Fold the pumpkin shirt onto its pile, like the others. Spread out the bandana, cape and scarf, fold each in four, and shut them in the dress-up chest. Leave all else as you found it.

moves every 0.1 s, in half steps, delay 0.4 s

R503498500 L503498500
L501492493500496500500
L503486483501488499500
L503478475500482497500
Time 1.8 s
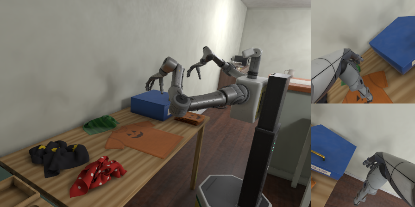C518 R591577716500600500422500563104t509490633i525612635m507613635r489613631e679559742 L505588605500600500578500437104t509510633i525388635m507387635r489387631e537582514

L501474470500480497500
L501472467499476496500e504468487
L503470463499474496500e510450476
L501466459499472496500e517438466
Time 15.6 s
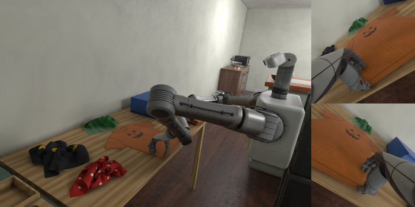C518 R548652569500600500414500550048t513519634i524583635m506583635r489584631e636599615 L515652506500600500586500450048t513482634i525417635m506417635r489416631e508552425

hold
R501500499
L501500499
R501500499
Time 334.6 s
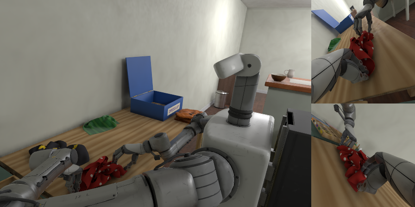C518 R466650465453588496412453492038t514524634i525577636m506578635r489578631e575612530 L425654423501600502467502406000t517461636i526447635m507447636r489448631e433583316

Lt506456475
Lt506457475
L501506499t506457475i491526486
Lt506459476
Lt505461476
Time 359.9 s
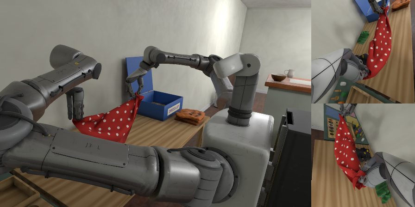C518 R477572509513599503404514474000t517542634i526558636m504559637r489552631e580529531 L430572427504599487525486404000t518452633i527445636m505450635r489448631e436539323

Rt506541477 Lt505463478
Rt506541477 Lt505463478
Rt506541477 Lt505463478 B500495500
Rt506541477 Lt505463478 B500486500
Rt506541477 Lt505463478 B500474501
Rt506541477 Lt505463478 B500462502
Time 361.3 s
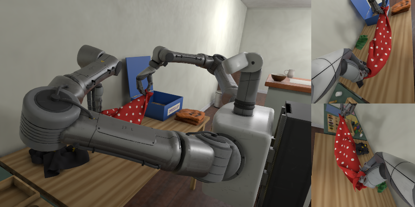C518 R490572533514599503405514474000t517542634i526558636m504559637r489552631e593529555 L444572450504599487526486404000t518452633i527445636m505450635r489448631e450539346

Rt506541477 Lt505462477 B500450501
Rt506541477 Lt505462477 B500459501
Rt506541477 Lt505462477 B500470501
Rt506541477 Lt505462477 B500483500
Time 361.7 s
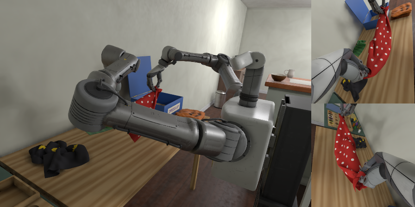C518 R504572557513599503405514473000t517542634i526558636m504559637r489552631e606529579 L458572474504599487527486405000t518452633i527445636m505450635r489448631e464539369

Rt506541477 Lt505462477
Rt506541477 Lt505462477
Rt506541477 Lt505462477
Rt506541477 Lt505462477
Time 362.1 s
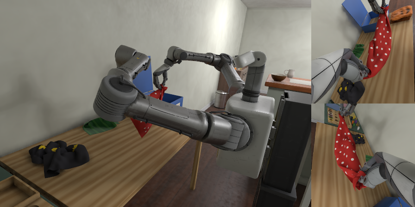C518 R512572572513599503405514473000t517542634i526558636m504559637r489552631e614529595 L467572489504599486527486405000t518452633i527445636m505450635r489448631e474539384

Rt506541477 Lt505462477
Rt506541477 Lt505462477
Rt506541477 Lt505462477
Rt506541477 Lt505462477
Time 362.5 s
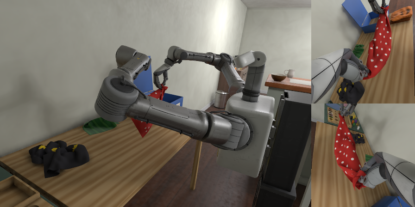C518 R512572572513599504405514473000t517542634i526558636m504559637r489552631e615529596 L467572489504599487527486405000t518452633i527445636m505450635r489448631e474539385

Rt506541477 Lt505462477
Rt506541477 Lt505462477
Rt506541477 Lt505462477
R494498503t506541477 L492498503t505462477
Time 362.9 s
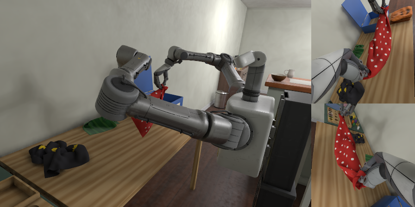C518 R513572573513599503405514473000t517542634i526558636m504559637r489552631e615529596 L467572490504599487527486405000t518452633i527445636m505450635r489448631e474539386

R483498509500504503500t506541477 L479498507501498501500t505462477
R472500514500506503500t506541477 L468500513504496501500t505462477
R465500519499506504500t506541477 L458500517504494501500t505462477
R458498523500508506500t506541477 L451500521504492501500t505462477
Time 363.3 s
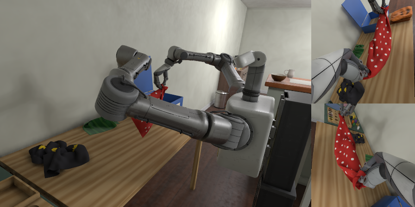C518 R512572573513599503405514473000t517542634i526558636m504559637r489552631e615529596 L467572490504599487527486405000t518452633i527445636m505450635r489448631e474539386

R455500526500510506500t506541477 L446500523506492503500t505462477
R452502526500508506500t506541477 L446502523507492504500t505462477
R452502526501508507500t506541477 L445502521507492504500t505462477
R455500526501510507500t506541477e463504495 L446504520506494503500t505462477
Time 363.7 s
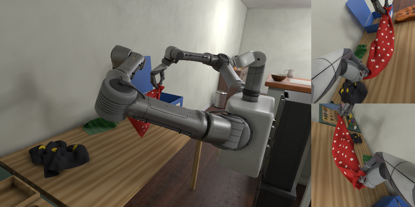C518 R506572577511599502403511476000t517542634i526558636m504559637r489552631e611530596 L459572493504599489530488405000t518452633i527445636m505450635r489448631e473540388

R455502526500510508500t506541477e463504495 L448504521506494503500t505462477
R453510530500508508500t506541477e459512496 L446512523506492506500t505462477
R449522531500508508500t506541477e458520497 L445522524506492506500t505462477
R458534528500508508500t506541477e463524500 L452534520507492504500t505463477
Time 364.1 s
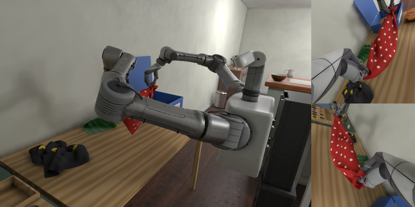C518 R495573582508600501402508483000t517542634i526558636m504559637r489552631e604531596 L447573498503600493535493407000t518452633i527445636m505450635r489448631e471543393

R469540520500506508500t506541477e477524503 L466540511507494504500t505463477
R492544506500504506500t506541477 L492544500506496503500t505463477
R513546493t506541477 L513546490t505463477e497522483
R531548483t506541477 L528548483t505463478
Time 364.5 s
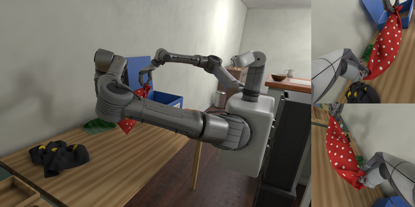C518 R484577589503600500401503489000t517542634i526558636m504559637r489552632e597533595 L435577504502600497540497408000t518452633i527445636m505450635r489448631e470546399

R539552477t506541477 L537552477t505463478
R541552476t506541477 L541554476t505463478
R539552477t506541477 L539554474t505463477
R537550477t506541477 L538550479t505463477
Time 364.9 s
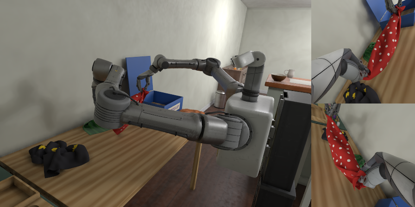C518 R483586590500600500400500491000t517542634i526558636m504559637r489552632e596537596 L434586504500600500542500409000t518452633i527445636m505450635r489448631e469551398

R538550479t506541477 L537548477t505463477
R537548477t506541477e521512507 L538548479t505463478
R538548479t506541477e520510506 L537548477t505463478
R538546476t506541477 L537546477500500500500t505463477
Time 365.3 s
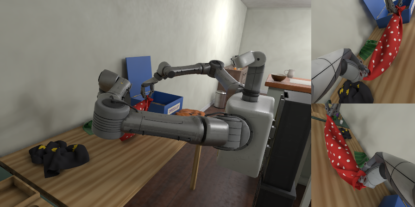C518 R491598585500600500400500491000t517542634i526558636m504559637r489552632e604541599 L442598499500600500542500409000t518452633i527445636m505450635r489448631e469556390

R539546477t506541477 L538546476t505463477
R537542477t506541477 L538542479t505463477
R534536480t506541477 L535538481t505463478
R528530483t506541477 L528530483t505463478e503514489
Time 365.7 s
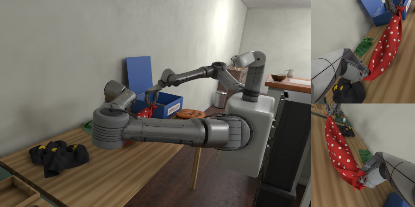C518 R499608581500600500400500491000t517542634i526558636m504559637r489552632e609543601 L449608495500600500542500409000t518452633i527445636m505450635r489448631e470561384

R523524486t506541477 L523524486t505463478e503506492
R514514491t506541477 L513512490t505463477e501502496
Rt506541477 L507504496t505463477e500504503
Rt506541477 Lt505463477
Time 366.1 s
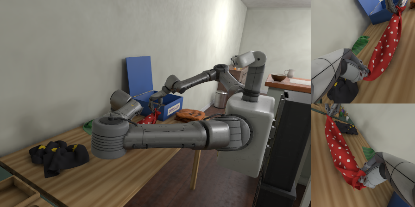C518 R506617577500600500400500491000t517542634i526558636m504559637r489552632e615547602 L456617491500600500542500409000t518452633i527445636m505450635r489448631e471566379

R501498499t506541477 L501500499t505463478
Rt506541477 Lt505463478
Rt506541477 Lt505463478
Rt506541477 Lt505463477
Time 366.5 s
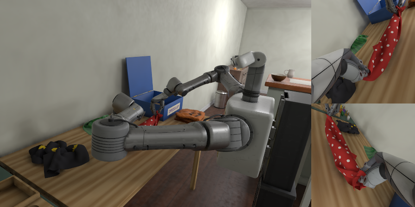C518 R508620576500600500400500491000t517542634i526558636m504559637r489552632e617549602 L459620490500600500542500409000t518452633i527445636m505450635r489448631e472566377

Rt506541477 Lt505463477
Rt506541477 Lt505463477
Rt506541477 Lt505463478
Rt506541477 Lt505463478
R506502497t506541477 L506502497t505463478
R513510493t506541477 L513510493t505463477
R521518487t506541477 L520518489t505463477
R527526484t506541477 L527526484t505463478
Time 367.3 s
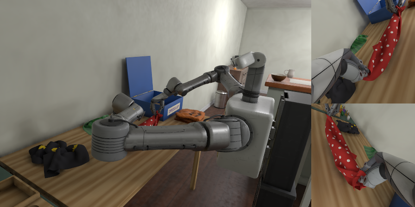C518 R508620576500600500400500491000t517542634i526558636m504559637r489552632e617549602 L459620490500600500542500409000t518452633i527445636m505450635r489448631e472566377

R531532480t506541477 L531534480t505463478
R534538480t506541477 L535538479t505463478
R537542480t506541477 L537540477t505463477
R537544480t506541477 L535540479t505463477
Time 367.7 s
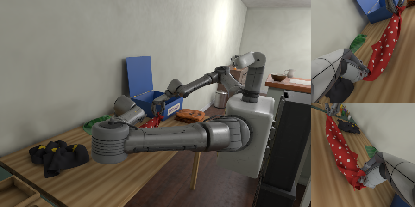C518 R511622574500600500400500491000t517542634i526558636m504559637r489552632e618550603 L461622488500600500542500409000t518452633i527445636m505450635r489448631e472568376

R535544479t506541477e510522504 L535540479t505463478
R534544480t506541477 L534540480t505463478
R532544479t506541477 L534542480t505463478
R532548479t506541477 L532544481t505463477
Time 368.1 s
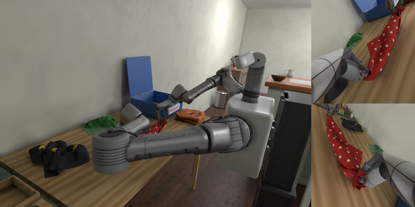C518 R518631570500600500400500491000t517542634i526558636m504558637r489552632e622555604 L468631484500600500542500409000t518452633i527445636m505450635r489448631e473573372

R530544481t506541477 L530540481t505463477
R527542484t506541477 L527536484t505463477
R524536487t506541477 L524530487t505463478
R518528490t506541477 L518524490t505463478
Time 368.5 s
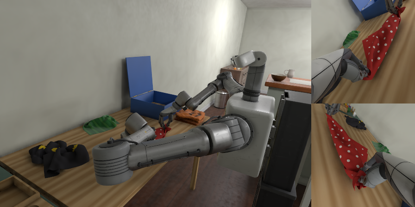C518 R525641566500600500400500491000t517542634i526558636m504558637r489552632e625560604 L475640480500600500542500409000t518452633i527445636m505450635r489448631e475579369

R513518493t506541477 L511516491t505463478
Rt506541477 Lt505463477
Rt506541477 Lt505463477
Rt506541477 Lt505463478
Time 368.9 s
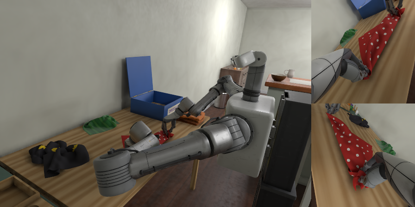C518 R530649563500600500400500491000t517542634i526558636m504558637r489552632e628566605 L480647477500600500542500409000t518452633i527445636m505450635r489448631e477586367

Rt506541477 Lt505463478
Rt506541478i493474487 Lt505463478
Rt503529486i495483492m502491494r499506501 Lt505463477
Rt499503496i498504498m502509498r499516501 Lt505463477
Rt497481500i500519500m502524500r500527501 Lt505463478
Rt496475501i501522499m501520499r500520500 Lt505463478
Rt496476502i501520500m501515499r501510499 Lt505463478
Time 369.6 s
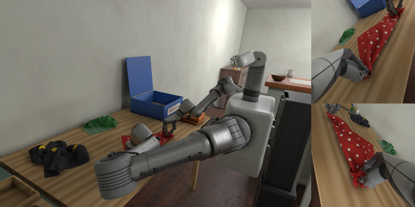C518 R531651563500600500400500491000t517542634i526558636m504558637r489552632e629568605 L481649477500600500542500409000t518452633i527445636m505450635r489448631e477587366

Rt498490501i500508500m500504499r500506499 Lt505463477
Rt500498500r500505499 Lt505463477
Ri500499500 Lt505463478
Lt505463478
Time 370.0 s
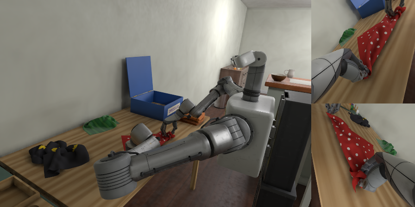C518 R531651563500600500400500491032t515529634i525575636m506578636r489576633e629568605 L481649477500600500542500409000t518452633i527445636m505450635r489448631e477587366

Lt505463478
Lt505463478
Lt505463478
Lt505463478
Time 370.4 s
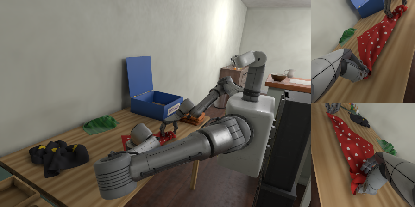C518 R531651563500600500400500491047t513519634i525582635m506582635r489583631e629568605 L481648477500600500542500409000t518452633i527445636m505450635r489448631e477587366

Lt505463478
Lt505463478
Lt505463478
Lt505463478
Lt505463478
Lt505463478
Lt505463478
Lt505463478
Lt505463478
Lt505463478
R501486499 Lt505463478
R500468497503502500500 Lt505463478
R499452499503504500500 Lt505463478
R499446499500506500500 Lt505463478
R492448500500508500500 Lt505463478
R482458499500512500500e479478499 Lt505463478
R465464496500514500500 Lt505463478
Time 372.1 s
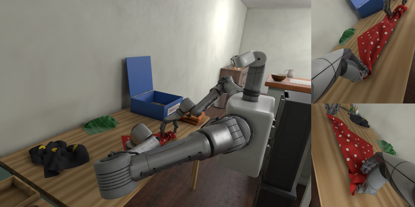C518 R531648563500600500400500492047t513519634i525582635m506582635r489583631e629566605 L481649477500600500542500409000t518451633i527445636m505450635r489448631e477587366

R449468492500514500500 Lt505463478
R435470486500516500500 Lt505463478
R425474485501516501500 Lt505463478
R418478486501516501500 Lt505463478
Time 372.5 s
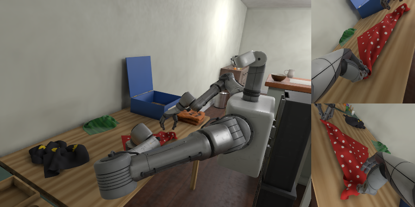C518 R529638563500600500400500498047t513519634i525582635m506582635r489583631e628561604 L481648476500600500542500409000t518451633i527445636m505450635r489448631e477587366

R416484485501516501500 Lt505463478
R419488485501516501500 Lt505463478
R425492485501516501500e418504483 Lt505463478
R429496486501514501500 L503498500t505463478
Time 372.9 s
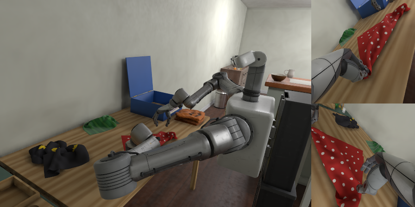C518 R515632561500600500400500509047t513519634i525582635m506582635r489583631e615561604 L481648477500600500542500409000t518451633i527445636m505450635r489448631e477587366

R432500486501514501500 Lt505463478
R433504488501516501500 Lt505463478
R435508489501516501500 Lt505463478
R433510488501516501500 Lt505463478
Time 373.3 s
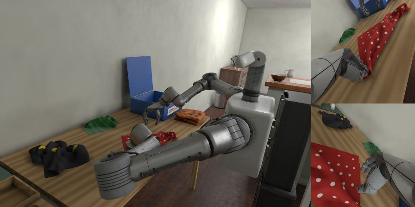C518 R498630558500600500402500521047t513519634i525582635m506582635r489583631e597563602 L481649477500600500542500409000t518451633i527445636m505450635r489448631e477588366

R435514486500516503500 Lt505463478
R439518488500516503500 Lt505463478
R446518489501514501500 Lt505463478
R458516492501510501500e452516472 Lt505463478
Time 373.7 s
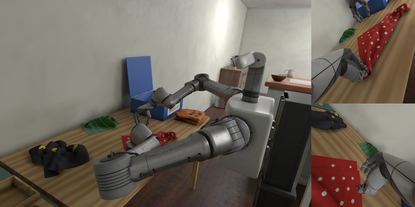C518 R484631555501600500405501531047t513519634i525582635m506582635r489583631e582565596 L481648477500600500542500409000t518451633i527444636m505450635r489448631e477588366

R467514493501508501500e462510476 Lt505463478
R483508497 Lt505463478
Lt505463478
Lt505463478
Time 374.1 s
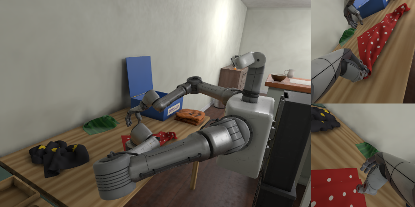C518 R470635553501600500409501542047t513519634i525582635m506582635r489583631e569570590 L481649477500600500542500409000t518451633i528444636m505450635r489448631e477588366

R503498500 Lt505463478
Rt500501500i500498500m500498500r500499500 Lt505463478
R496506501499502501500t501505500i500495500m500495500r500495500 Lt505463478
R493512504i500495500 Lt505463478
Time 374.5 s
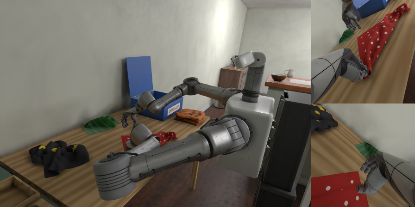C518 R465637552501600501411500545047t513519634i525582635m506582635r489583631e564571587 L481649476500600500542500409000t518451633i528444636m505450635r489448631e477588366

R489520506501504501500t500502500i500499500m500499500r500496500 Lt505463478
R487528507501506501500t501511498i499494499m500497499 Lt505463478
R489536506500506503500t500501500i500499500m500499500 Lt505463478
R490540504500504503500t500505499i500496499m500497499 Lt505463478
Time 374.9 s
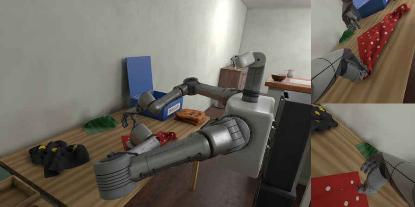C518 R465637552500600500411500546043t514521634i525580635m506580635r489581631e564571586 L481648476500600500542500409000t518451633i528444636m505450635r489448631e477588366

R494538503501504504500t499496501i501502500m500501500 Lt505463478
R499536501 Lt505463478
R500528500m500501501 Lt505463478
R501522501 Lt505463478
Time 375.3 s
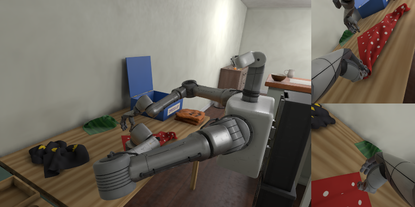C518 R462643553499600501413499549031t515529633i524575635m506576635r489577631e562576585 L481649476500600500542500409000t518451633i528444636m505449635r489448631e477588366

R501512501 Lt505463478
Lt505463478
Lt505463478
Lt505463478
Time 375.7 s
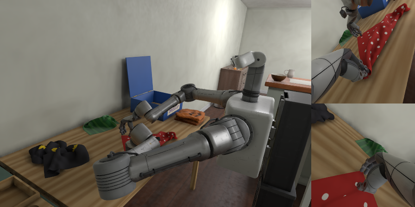C518 R461651553498600501414498550035t514525634i525576635m506577635r489577631e561582583 L481649477500600500542500409000t518451633i528444636m505450635r489448631e477588366

Lt505463478
R503500500 Lt505463477
R503502500 Lt505463477
R503502500 Lt505463478
R503502500 Lt505463478
R503504500 Lt505463478
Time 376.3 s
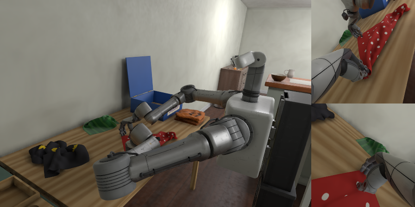C518 R460653554498600501414497550035t514525634i525576635m506577636r489577631e561583583 L481649476500600500542500409000t518451633i528444636m505450635r489448631e477588366

Lt505463478
R503502500 Lt505463478
Lt505463478
R503504500 Lt505463478
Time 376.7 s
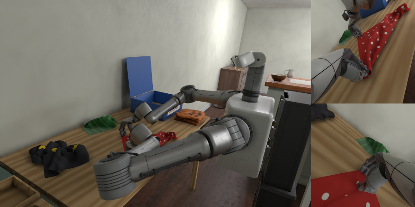C518 R461654554498600501414497550035t514525634i525576635m506577636r489577631e561584583 L481649476500600500542500409000t518451633i528444636m505450635r489448631e477588366

Lt505463478
Lt505463478
Rt500499500 Lt505463478
Lt505463478
Lt505463478
Rt500500501m500498500r500499500 Lt505463478
R504504499t501504501i500497501m500495500r500495500 Lt505463478
R506504497m500495500 Lt505463478
R508506497t501505500i500495500m500494500r500495500 Lt505463478
R508506497t501506500i500493500m500494500r500495500 Lt505463478
R508504497t501505500i500494500m500494500r500495500 Lt505463478
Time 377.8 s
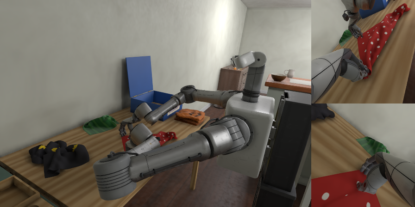C518 R461654554498600501414497550035t514525634i525576635m506576636r489577631e561584583 L481649476500600500542500409000t518451633i528444636m505450635r489448631e477588366

R507504496t501505500i500494500m500494500r500495500 Lt505463478
R507504496t501505500i500493500m500494500r500495500 Lt505463478
R510504496t501505500i500494500m500494500r500495500 Lt505463478
R510504496t501505500i499493500m500494500r500495500 Lt505463478
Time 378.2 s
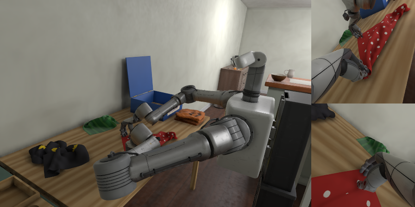C518 R462654553498600501413497550024t515530635i525571636m506569636r489571631e561584583 L481648476500600500542500409000t518451633i528444636m505450635r489448631e477588366

R508504497t501505500i499493500m500494500r500495500 Lt505463478
Rt501504500i500493499m500494499r500495500 Lt505463478
Rt501505500i500492499m500494500r500495500 Lt505463478
R503504500t501505500m500495500r500495500 Lt505463478
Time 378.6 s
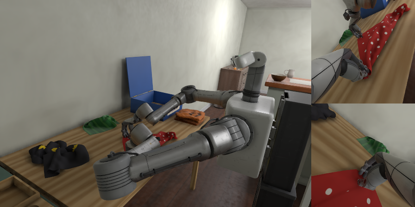C518 R463654552498600501413497550010t516536634i525563636m506561636r489564631e562584584 L481649476500600500542500409000t518451633i528444636m505450635r489448631e477588366

Rt501506500r500495500 Lt505463478
Rt500503499i499499499r500495500 Lt505463478
R503504500t502518493i497490496m500495497 Lt505463478
R503502500t504534484i495481492m499490494 Lt505463478
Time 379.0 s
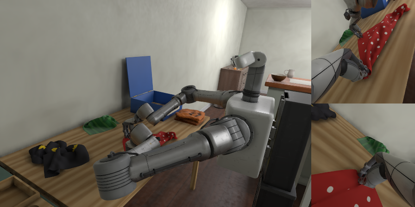C518 R464654552497600501413497550000t517541635i525555636m506554636r489558631e562584584 L481648476500600500542500409000t518451633i528444636m505450635r489448631e477588366

R501502501t506544475i493474487m498487492 Lt505463478
R501500501t505539477 Lt505463478
Rt505538477 Lt505463478
Rt505537477 Lt505463478
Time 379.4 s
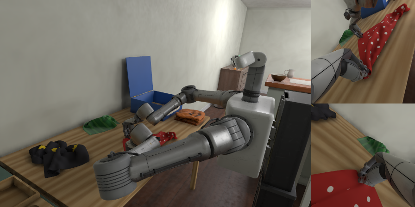C518 R464654552498600501413497550000t517543635i525555635m507551635r489552632e562584584 L481648476500600500542500409000t518451633i528444636m505450635r489448631e477588366

Rt505537478m498491495 Lt505463478
Rt505537478 Lt505463478
Rt505537478 Lt505463478
R503498500t505537478 Lt505463478
